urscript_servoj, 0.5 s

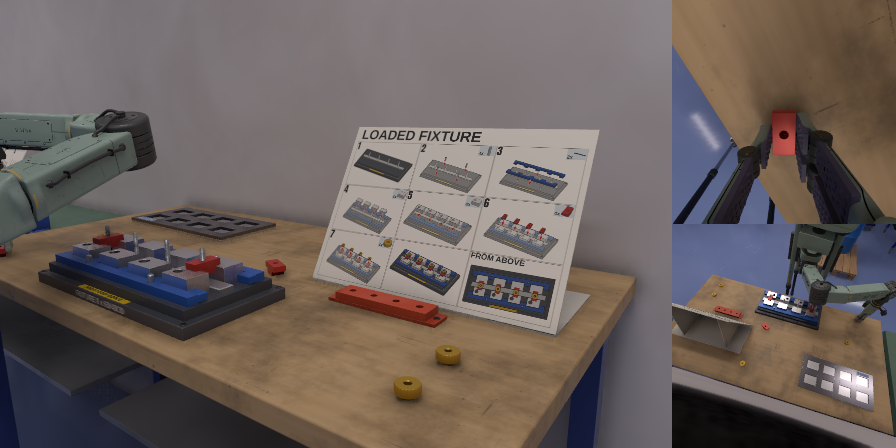R joints -14 104 -83 104 -74 93 50, 408 447 890, 0 0 -100, 93 -36 0, 24. Torso joints 596. Base. Camera 82 -832 1164, 72 66 -22, 67 -74 -2
servoj([-0.2438, 1.8232, -1.4531, 1.8181, -1.2961, 1.6210, 0.8811])
rq_move(205)
set_torso([0.596])
set_base([0.000, 0.000, 0.0000])

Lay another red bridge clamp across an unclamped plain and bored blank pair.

servoj([-0.2456, 1.8495, -1.4235, 1.7973, -1.2645, 1.6477, 0.8727])
rq_move(255)
